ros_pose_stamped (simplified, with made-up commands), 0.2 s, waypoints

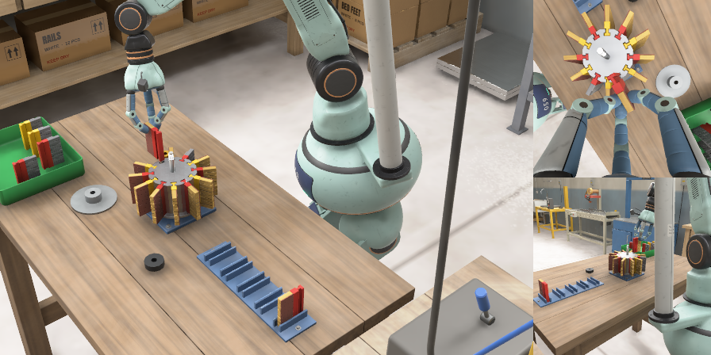R 420 39 190, -3 30 -95, 80 -56 -20, 6, tips 0 -9 145, 16 8 147, -6 1 146. Base. Camera 528 1509 1120, -20 -78 -60, -97 25 0
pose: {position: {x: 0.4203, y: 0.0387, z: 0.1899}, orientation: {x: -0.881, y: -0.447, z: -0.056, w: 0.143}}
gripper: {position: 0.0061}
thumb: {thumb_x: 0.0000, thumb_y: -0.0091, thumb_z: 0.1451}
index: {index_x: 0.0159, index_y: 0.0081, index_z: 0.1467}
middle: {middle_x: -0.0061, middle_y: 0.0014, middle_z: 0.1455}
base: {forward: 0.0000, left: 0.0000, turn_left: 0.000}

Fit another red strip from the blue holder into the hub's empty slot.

pose: {position: {x: 0.4203, y: 0.0387, z: 0.1859}, orientation: {x: -0.881, y: -0.447, z: -0.054, w: 0.145}}
gripper: {position: 0.0000}
thumb: {thumb_x: 0.0000, thumb_y: 0.0000, thumb_z: 0.1401}
index: {index_x: 0.0008, index_y: -0.0008, index_z: 0.1387}
middle: {middle_x: 0.0049, middle_y: -0.0017, middle_z: 0.1394}
base: {forward: -0.0001, left: 0.0001, turn_left: 0.000}
